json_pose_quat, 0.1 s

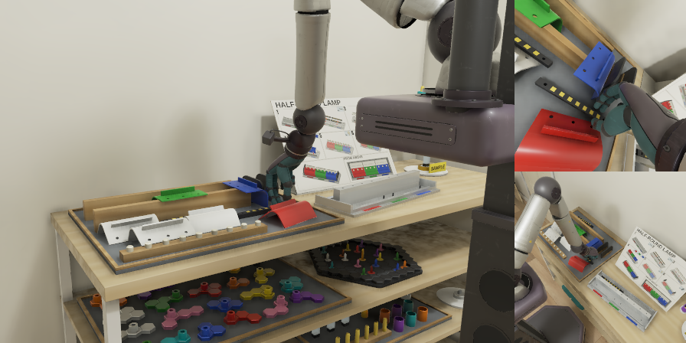R 495 63 30, -14 0 -99, 99 2 -14, 20, tips 15 29 124, 24 64 125, 6 64 125, -9 40 66, -21 39 60. Base. Camera -451 745 369, 82 -53 -22, -54 -84 1
{"arm": {"position": [0.495, 0.063, 0.030], "rotation": [0.050, -0.700, -0.711, 0.051], "gripper": 0.020, "thumb": [0.015, 0.029, 0.124], "index": [0.024, 0.064, 0.125], "middle": [0.006, 0.064, 0.125], "ring": [-0.009, 0.040, 0.066], "little": [-0.021, 0.039, 0.060]}, "base": [0.000, 0.000, 0.000]}

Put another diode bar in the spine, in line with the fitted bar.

{"arm": {"position": [0.495, 0.062, 0.023], "rotation": [0.049, -0.700, -0.711, 0.051], "gripper": 0.019, "thumb": [0.015, 0.030, 0.124], "ring": [-0.009, 0.040, 0.065], "little": [-0.021, 0.039, 0.059]}}
